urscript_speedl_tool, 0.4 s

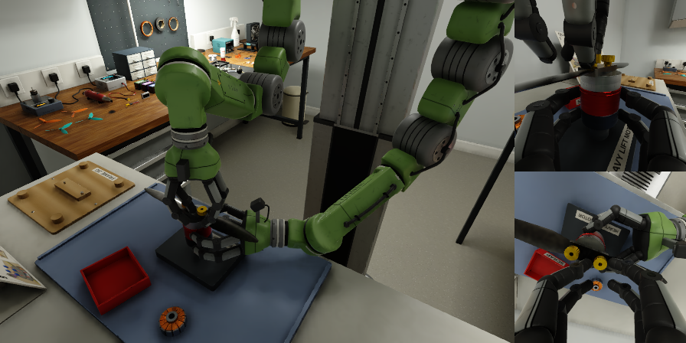R -113 390 435, -1 100 -8, 99 0 -16, 23, tips 18 -19 147, 18 19 147, -18 19 146, -18 -19 147. L -121 463 464, -100 0 5, 5 0 100, 49, tips 18 32 146, 18 -33 146, -18 -34 146, -18 33 146. Base. Camera 549, 0 56 83, 100 0 0

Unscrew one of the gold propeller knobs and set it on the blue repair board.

speedl(in_tool([-0.001, -0.005, 0.001, 0.02, 0.00, 0.28]), a=5) # right
rq_move(210) # right
set_thumb([0.000, 0.000, 0.000]) # right
set_index([0.000, 0.000, 0.000]) # right
set_middle([0.000, 0.000, 0.000]) # right
set_ring([0.000, 0.000, 0.000]) # right
speedl(in_tool([0.000, 0.000, 0.000, 0.00, 0.00, 0.00]), a=5) # left
rq_move(185) # left
set_thumb([0.000, 0.000, 0.000]) # left
set_index([0.000, 0.000, 0.000]) # left
set_middle([0.000, 0.000, 0.000]) # left
set_ring([0.000, 0.000, 0.000]) # left
set_base([0.000, 0.000, 0.000])
